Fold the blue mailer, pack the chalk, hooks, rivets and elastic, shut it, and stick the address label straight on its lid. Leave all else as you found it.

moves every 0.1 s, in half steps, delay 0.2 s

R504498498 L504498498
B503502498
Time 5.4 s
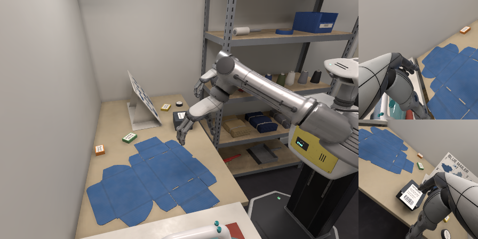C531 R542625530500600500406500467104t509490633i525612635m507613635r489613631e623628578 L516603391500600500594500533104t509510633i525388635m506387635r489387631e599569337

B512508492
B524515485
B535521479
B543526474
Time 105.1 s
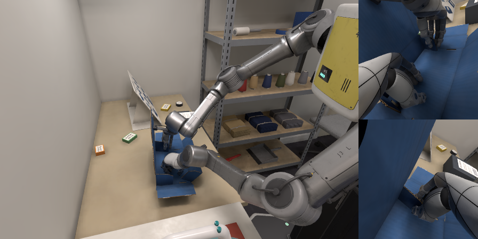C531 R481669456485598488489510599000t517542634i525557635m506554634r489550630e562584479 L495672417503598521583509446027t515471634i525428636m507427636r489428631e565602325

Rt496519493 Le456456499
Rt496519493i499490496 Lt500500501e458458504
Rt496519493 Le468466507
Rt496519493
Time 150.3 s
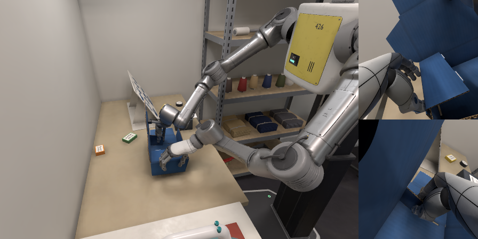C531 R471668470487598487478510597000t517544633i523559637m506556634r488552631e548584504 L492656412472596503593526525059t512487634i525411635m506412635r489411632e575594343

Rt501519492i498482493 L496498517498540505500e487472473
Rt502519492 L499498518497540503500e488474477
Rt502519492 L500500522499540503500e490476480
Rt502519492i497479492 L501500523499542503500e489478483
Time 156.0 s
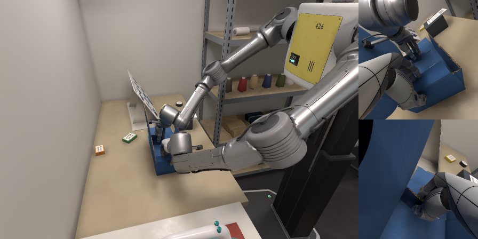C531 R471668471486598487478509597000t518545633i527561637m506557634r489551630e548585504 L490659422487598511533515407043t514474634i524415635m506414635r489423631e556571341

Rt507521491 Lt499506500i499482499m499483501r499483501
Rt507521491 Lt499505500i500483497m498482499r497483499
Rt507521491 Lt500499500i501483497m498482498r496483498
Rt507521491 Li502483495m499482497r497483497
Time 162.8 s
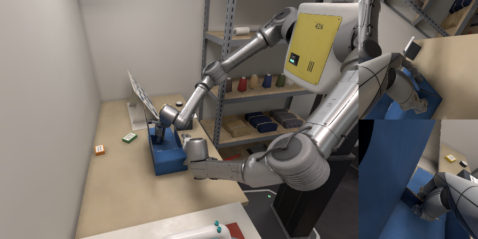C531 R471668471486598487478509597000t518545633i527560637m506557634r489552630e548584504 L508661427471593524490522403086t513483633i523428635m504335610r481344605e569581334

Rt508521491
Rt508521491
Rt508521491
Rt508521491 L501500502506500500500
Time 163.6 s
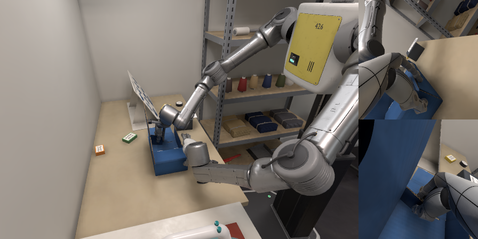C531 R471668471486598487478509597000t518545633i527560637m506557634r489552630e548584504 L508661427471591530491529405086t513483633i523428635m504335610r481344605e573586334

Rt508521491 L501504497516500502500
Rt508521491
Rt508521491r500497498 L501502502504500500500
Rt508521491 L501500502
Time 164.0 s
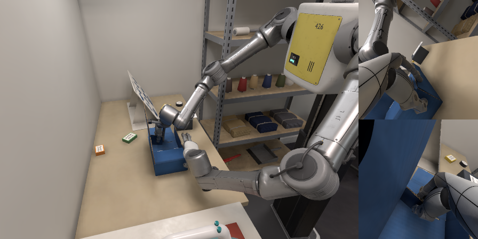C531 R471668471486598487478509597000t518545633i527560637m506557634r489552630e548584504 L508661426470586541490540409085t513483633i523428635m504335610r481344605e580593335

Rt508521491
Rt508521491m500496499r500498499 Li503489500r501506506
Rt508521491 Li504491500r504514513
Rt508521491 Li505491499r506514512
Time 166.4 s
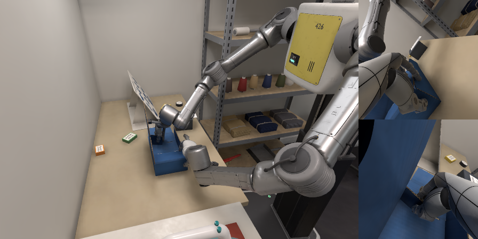C531 R471668471486598488478509597000t518545633i527561637m506557634r489552629e548584504 L508662427472591531497532405089t513484633i520423635m504335610r488407635e573587335

Rt508521491i495479492 L498506505482500492500
Rt508521491 L498506505482500492500
Rt508521491i492479491 L496506506482500492500
Rt510523490i489479491r500502501 L496506506482500492500
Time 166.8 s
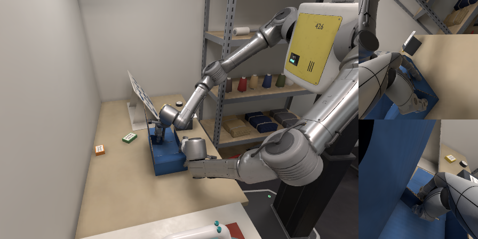C531 R471668471486598488479509597000t518545633i529560637m506557634r489552629e548584504 L508664427477596517498517401089t513484633i520423635m504335610r488408635e564578337

Rt510522490i494481492 L498506505482500492500
Rt509522490i502486495 L500506504484500493500
Rt509522490i499485494 L499504503490500496500
Rt509522490i498484493r500499500
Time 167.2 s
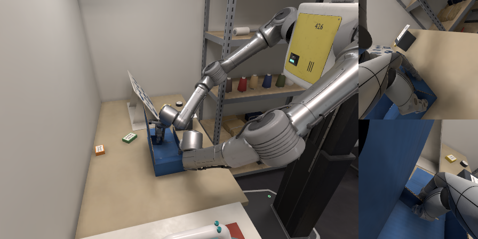C531 R471669470486598487478509597000t518545633i523559637m506557634r489552629e548585504 L507665428482598504499504400090t513485633i521423635m504335610r488408635e554569343

Rt509521490i497482493m500493497r500500501
Rt509522490i498483494
Rt509521491r500499500 Lr500503498
R504506500t509521490m499494497r500498499 Lr500513498
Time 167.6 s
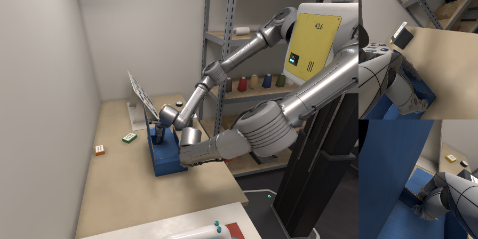C531 R471669470486598487478509597000t518545633i524560637m506558634r489552630e548585504 L507666428484599500499500400090t513485633i521423635m504335610r488408635e551566345

Rt509521490i497482493 Lr500512499
Rt509522490 Lr500506500
Rt509522490m500493497 Li500502500r500497501
Rt509521491 Lr500494501
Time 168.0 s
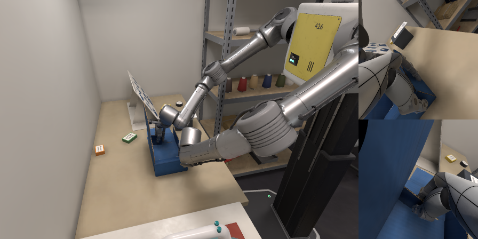C531 R471669471486598487478509597000t518545633i525560637m506558634r489551630e548585504 L507666428484599500499500400090t513485633i521423635m504335610r488417633e551566345

Rt509521490 Lt500496500i500503500r500496500
Rt509522490 L501500502
Rt509522490
Rt509522490
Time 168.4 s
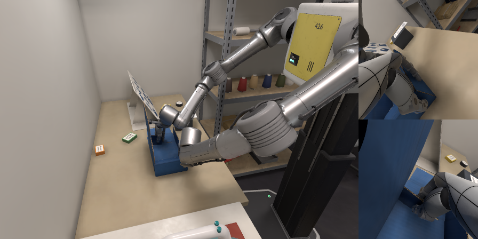C531 R471669471486598488478509597000t518545633i525559637m507558634r489551630e548585504 L507666428484599500499500400090t513485633i521424635m504335610r488413634e551566345

Rt509522490
Rt509522490
Rt509522490
Rt509522490
Rt509522490 L500502500
Rt509522490 L500506500
Rt509522490 L500508500
Rt509522490 L500508500
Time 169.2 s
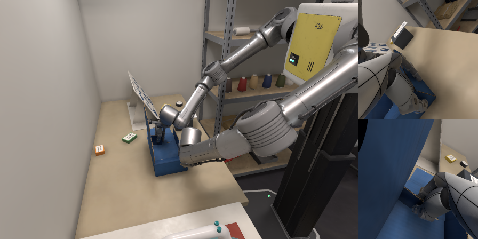C531 R471669471486598488478509597000t518545633i525559637m507558634r489551630e548585504 L507666428484599500499500400090t513486633i521424636m504335610r488413633e551566345

Rt509522490 L500508500
Rt509522490 L500508500
Rt509522490 L500508500
Rt509522490 L500506500
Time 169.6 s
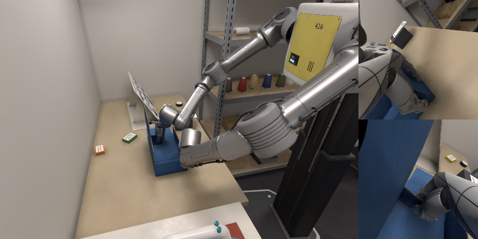C531 R471669471486598488478509597000t518545633i525559637m507558634r489551630e548585504 L507667428484599500499500400089t513485633i521425635m504335610r488413633e552567346

Rt509522490 L500504500
Rt509522490i497483493
Rt509522490
Rt509522490i496483493
Rt510522490i495482493
Rt510521490
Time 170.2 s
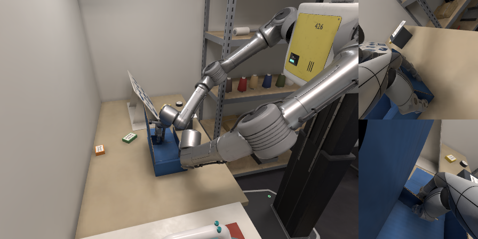C531 R471669471486598488478509597000t518545633i527559637m507558634r489551630e548585504 L507668428484599500499500400089t513485633i521425635m504335610r488412633e552568346

Rt510521491i497483494 Li499492500
Rt510521491 Li498482501
Rt509521490i496483493 Lt500498499
Rt510522490i496482493m499492496 Li498482499
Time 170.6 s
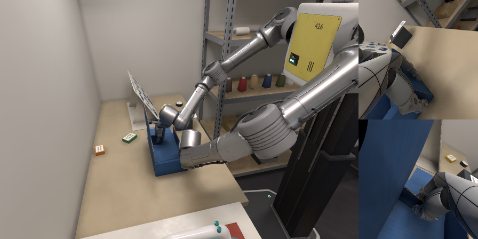C531 R471669471486598487478509597000t518545633i526560637m507558634r489551630e548585504 L507668427484599500499499400091t513485633i521421636m504335610r488412633e552568346

Rt510522490i496483493 Lt500497499i498482498
Rt510522491 Lt501496499i497482497
Rt510522491 Lt501495499i496483495
Rt510522490i499485494 Li498483494r500501500
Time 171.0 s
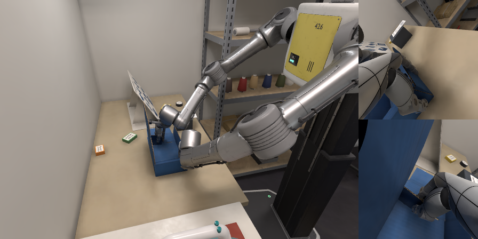C531 R471669471486598487478509597000t518545633i524559637m507558634r489551630e548585504 L507668427484599500499499400103t513484632i519395635m504335610r488412633e552568346

Rt510522490 Li500483493r500502500
Rt510521490i498484494 Li502484492
Rt510521490 Li502486492
Rt510521490i497483494
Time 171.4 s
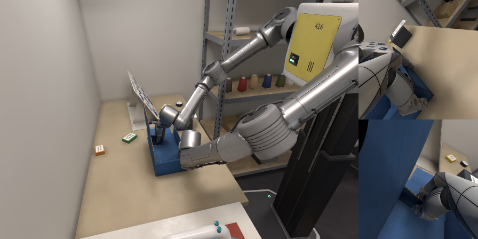C531 R471669470486598487478509597000t518545633i525560637m507558634r489550630e548585504 L507668427484599500499499400104t513482632i516373627m504335610r488412633e552568346

Rt509521490
Rt510521491 Li507505504
Rt510521490 Li508513509
Rt510521490 Li507516509
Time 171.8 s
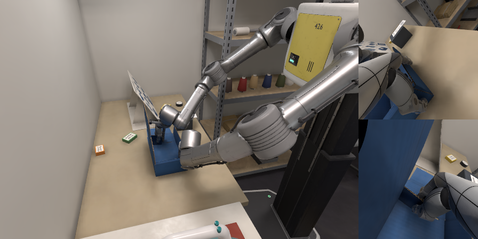C531 R471669471486598487478509597000t518545633i525560637m507558634r489550630e548585504 L507668427484599500499499400104t513483631i518362621m504335610r488413633e552568346

Rt510521490 Li504517508
Rt510521490 Li501517506
Rt510521490 Li500517505
Rt510521490 Li499518504
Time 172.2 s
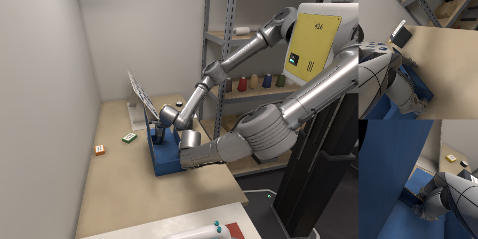C531 R471669471486598487478509597000t518545633i525560637m507558634r489550630e548585504 L507668427484599500499499400104t513483631i528383632m504335610r488413633e552569346

Rt510521490 Li498518502
Rt510521490 Li498513501
Rt510521490
Rt510521491
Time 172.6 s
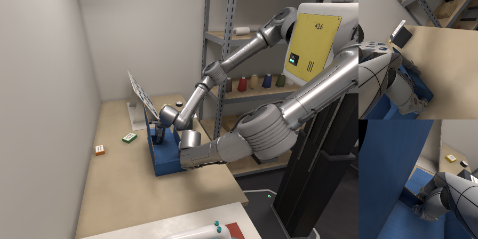C531 R471669471486598487478509597000t518545633i525560637m507558634r489550630e548585504 L507668427484599500499499400096t513483631i526407637m504335610r488413633e552569346

Rt510521491
Rt510521491
Rt510521490
Rt510521490
Rt510521491 L501496502
Rt510521491 L501494502
Rt510521491
Rt510521491
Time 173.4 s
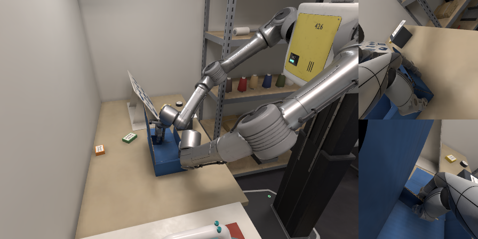C531 R471669471486598487478509597000t518545633i525560637m507558634r489550630e548585504 L507668427484599500499499400094t513483632i525410637m504335610r488413633e552568346

Rt510521491 L502496504
Rt510521491
Rt510521491r500499500
Rt510521491 Li500503499r500503500
Rt510521491 Li500518498r500504499
Rt510521491
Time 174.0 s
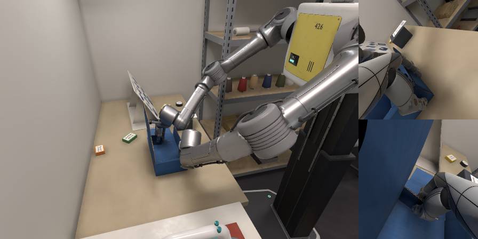C531 R471669471486598487478509597000t518545633i525560637m507558634r489550630e548585504 L507668427484599500499499400093t513482632i525410637m504335610r488413633e552568346

Rt510521491 Li500514498
Rt510521491 Li499514498r500501500
Rt510521491 Li498513497r500499500
Rt510521491r500499500 Li498513497
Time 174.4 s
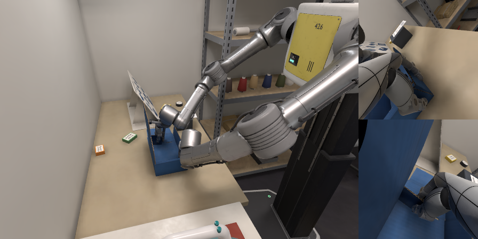C531 R471669471486598487478509597000t518545633i525560637m507558634r489550630e548585504 L507668427484599500499499400086t513483632i526426636m504335610r488416633e552568346

Rt510521491
Rt510522490i497484494
Rt510522490
Rt510522490m499491496
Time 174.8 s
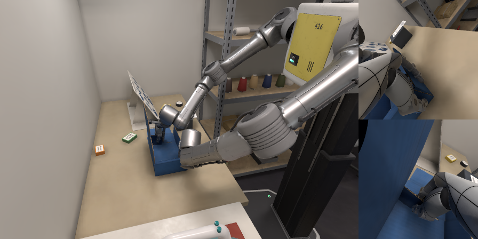C531 R471669471486598487478509597000t518545633i525560637m507558634r489549630e548585504 L507668428484599500499499400084t513484632i526433635m504335610r488415633e552568346

Rt510522490
Rt510522490
Rt510522490 L500498500
Rt510522490 L500498500506500498500
Rt510522490 L499498498511500495500
Rt510522490 L498498496513498495500
Rt510522490 L498498496513498495500
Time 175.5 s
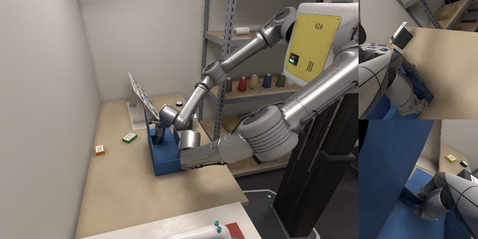C531 R471669471486598487478509597000t518545633i525560637m507558634r489549630e548585504 L507667427485599502499502400084t513484632i525434635m504335610r488414633e553569345

Rt510522490 L499500498515498494500
Rt510522490 L499500498515498494500
Rt510522490 L499500498513500495500
Rt510522490 L499500498513500495500
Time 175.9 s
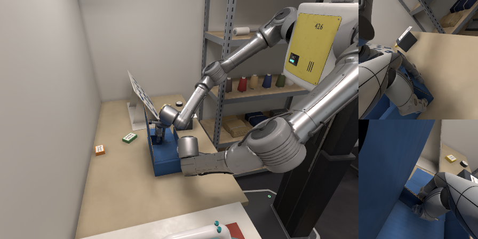C531 R471669471486598487478509597000t518545633i525560637m507558634r489549630e548585504 L507667427489599511500511401082t513484632i525436634m504335610r488414633e558576343

Rt510522490
Rt510522490 L501500502504498498500
Rt510522490
Rt510522490
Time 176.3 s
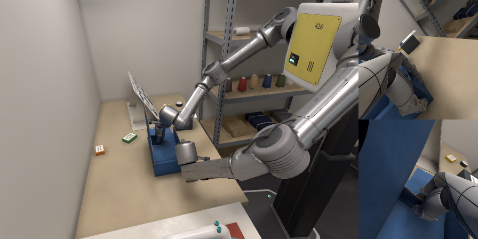C531 R471669470486598487478509597000t518545633i525560637m507558634r489549630e548585504 L507667427493598519500519402082t513483631i525436634m504335610r488414633e562580343

Rt510522490m499491495 Lt500496503i500491502r501506499
Rt510522490 Lt501490503i499486502r500514499
Rt510522490 Li498485502r500512499
Rt510522490 Lt501489501i498488501r500505500
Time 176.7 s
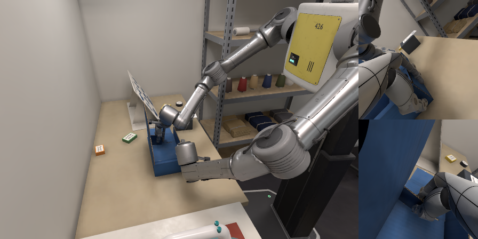C531 R471669470486598487478509597000t518545633i525560637m507558634r489549630e548585504 L507667427493598520501520402084t513484633i525432635m504335610r489417632e562581342

Rt510522490 Lt501490500i499498500r500498501
Rt510522490 L500500506t501490500i500505500r500497501
Rt510522490 Lt500491499i500508499r500497501
Rt510522490
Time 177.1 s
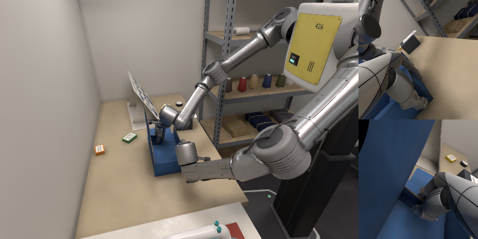C531 R471669470486598487478509597000t518545633i525560637m507558634r489549630e548585504 L507667426493598520501520402088t513481635i524420636m504335610r488423633e562580342

Rt510522490
Rt510522490
Rt510522490
Rt510522490
Rt510522490
Rt510522490 Li501507499r500507498
Rt510522490 Li501511499r500514498
Rt510522490 Lr499517495
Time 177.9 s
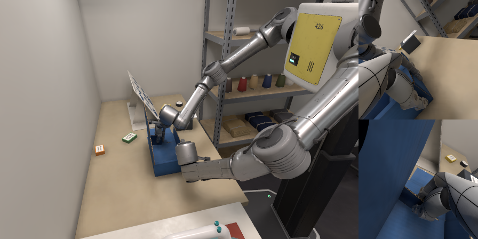C531 R471669470486598487478509597000t518545633i525560637m507558634r489549630e548585504 L507667426493598520501520402086t513482635i524424636m504335610r488420633e562580342

Rt510522490 Li500504500r499516494
Rt510522490 Lr500516493
Rt510522490 Li500501500r501515492
Rt510522490 Li501502500r502514492
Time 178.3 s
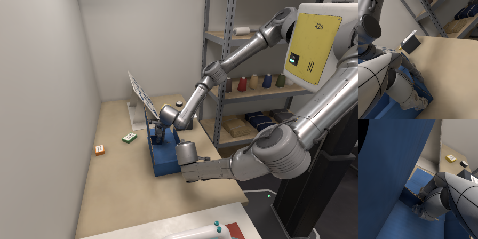C531 R471669470486598487478509597000t518545633i525560637m507558634r489549630e548585504 L507667426493598520501520402083t513482635i526431636m504335610r487436629e562580342

Rt510522490 Lr501513493
Rt510522490
Rt510522490
Rt510522490
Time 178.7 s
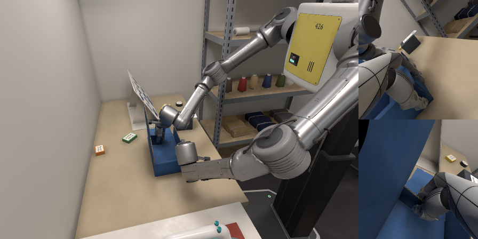C531 R471669470486598487478509597000t518545633i525560637m507558634r489549630e548585504 L507667426493598520501520402083t513482635i527432636m504335610r488451622e562580342

Rt510522490
Rt510522490
Rt510522490 Lt500501500i501492500r497494506
Rt510522490 Lt500501500i500486501r496491506
Rt510522490 Lt500499500i500482502r496488507
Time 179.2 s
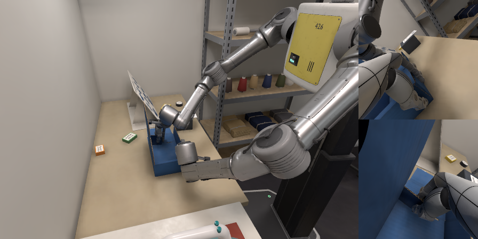C531 R471669470486598487478509597000t518545633i525560637m507558634r489549630e548585504 L507667426493598519501520402083t513482635i527432636m504335610r487454621e562580342

Rt510522490 Li501482501r497490505
Rt510522490 Li502482499r499496504
Rt510522490 Li501482498r503503501
Rt510522490 Li501482496r505511497
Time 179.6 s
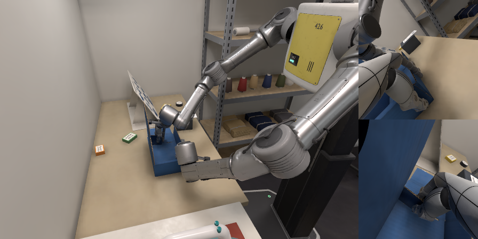C531 R471669470486598487478509597000t518545633i525560637m507558634r489549630e548585504 L507667427493598520501520402096t513485635i528412638m504335610r482441630e562580342

Rt510522490 Li501482495r505514493
Rt510522490 Li502483494r504515492
Rt510522490 Li502483493r503510493
Rt510522490 Li502486493r501504495
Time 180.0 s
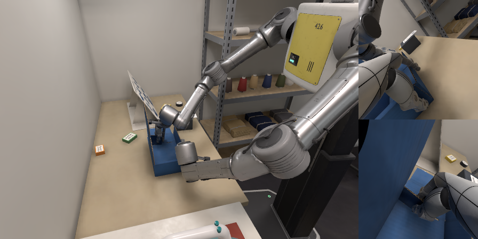C531 R471669471486598487478509597000t518545633i525560637m507558634r489549630e548585504 L507667427493598520501520402104t513486635i530387634m504335610r486447629e562581343

Rt510522490
Rt510522490
Rt510522490
Rt510522490
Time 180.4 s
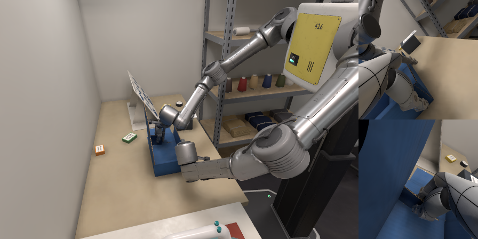C531 R471669471486598487478509597000t518545633i525560637m507558634r489549630e548585504 L507667427493598520501520402104t513486635i533368626m504335610r487453623e562581343

Rt510522490 L502498499504500500500
Rt510522490 L501496497510500503500
Rt510522490 L502496495512500504500
Rt510522490 L502496495512500504500
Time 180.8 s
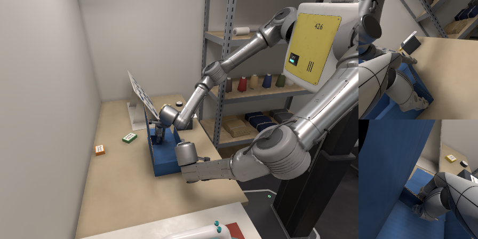C531 R471669471486598487478509597000t518545633i525560637m507558634r489549630e548585504 L507667427493597522501522402104t513486635i533368625m504335610r487452623e563581342

Rt510522490
Rt510522490 Li501493495r497492506
Rt510522490 Lr496489506
Rt510522490 Li501493495r496487506
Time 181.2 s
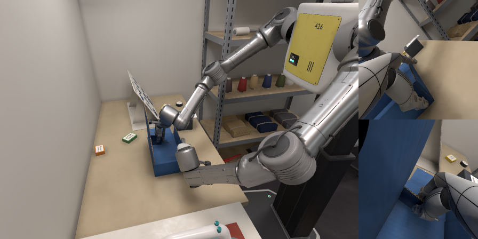C531 R471669471486598487478509597000t518545633i525560637m507558634r489549630e548585504 L507667426491596528500528404104t513485635i533367625m504335610r487452624e566585341

Rt510522490 Li501494494r498492503
Rt510522490 Li500494494r501501500
Rt510522490 Li500494495r504512496
Rt510522490
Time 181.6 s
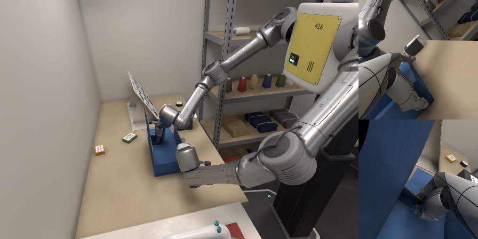C531 R471669470486598487478509597000t518545633i525560637m507558634r489549630e548585504 L507667426491596528500528404104t513485635i534359619m504335610r482437631e567585341

Rt510522490
Rt510522490 Lt501495500i501494494r501505498
Rt510522490 Li501494494r501504498
Rt510522490 Lt501496500i495494494r503509494
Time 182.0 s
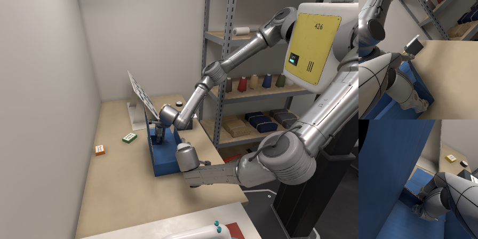C531 R471669471486598487478509597000t518545633i525560637m507558634r489549630e548585504 L507667426491596528500528404104t512486635i534354614m504335610r485445630e566585341

Rt510522490 Li495494494r504511493
Rt510522490 Li496495494r503510494
Rt510522490 Lt501495500r502507496
Rt510522490 Lt501494500i500497496
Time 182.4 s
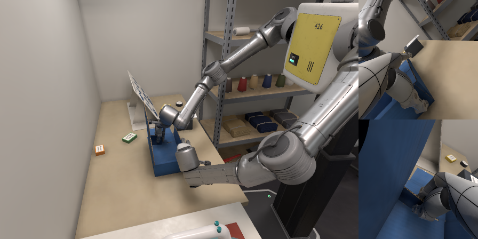C531 R471669471486598487478509597000t518545633i525560637m507558634r489549630e548585504 L507667426491596528500528404104t512487635i530346606m504335610r487448627e566585341

Rt510522490 Lr501506497
Rt510522490
Rt510522490
Rt510522490
Rt510522490
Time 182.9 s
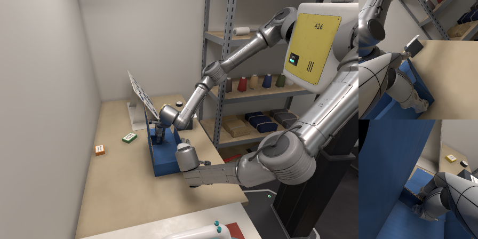C531 R471669471486598487478509597000t518545633i525560637m507558634r489549630e548585504 L507667426491596528500528404104t512486635i529344604m504335610r488448628e566585341

Rt510522490
Rt510522490
Rt510522490
Rt510522490 L500498500502498499500
Rt510522490 L498498501501492497500
Rt510522490 L498498501500486496500
Rt510522490 L496498500500484496500
Rt510522490 L495498498501484497500
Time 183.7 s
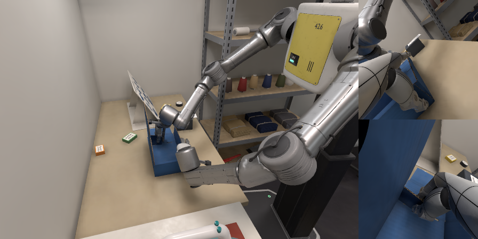C531 R471669471486598487478509597000t518545633i525560637m507558634r489549630e548585504 L506667426492596528504529404104t512486636i529344604m504335610r488447628e567585341

Rt510522490
Rt510522490
Rt510522490
Rt510522490
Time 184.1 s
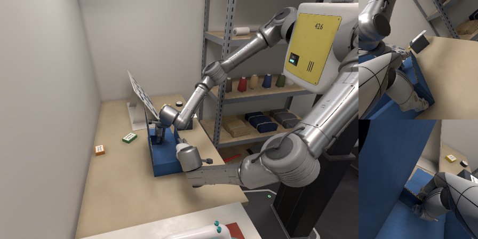C531 R471669471486598487478509597000t518545633i525560637m507558634r489549630e548585504 L506666426491596528512529405104t512487635i529344603m504335610r488447628e568585339

Rt510522490 Lt500499500m501510510r499489504
Rt510522490 Lt500499500m502514513r499484506
Rt510522490 Lm503515513r500484506
Rt510522490 Lm502516511r501485504
Rt510522490 Lm502517510r501494501
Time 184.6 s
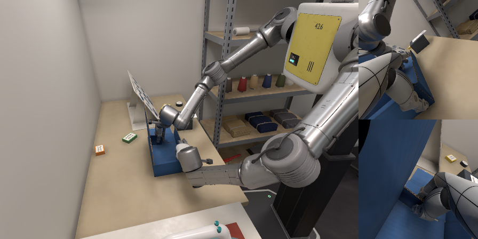C531 R471669470486598487478509597000t518545633i525560637m507558634r489549630e548585504 L505666426491596528513529405104t512487635i529344603m506346621r487434633e568585339

Rt510522490 Lt500499500m501517509r500502499
Rt510522490 Lm501518507r500504499
Rt510522490 Lm500518506r500502500
Rt510522490 Lm500518505
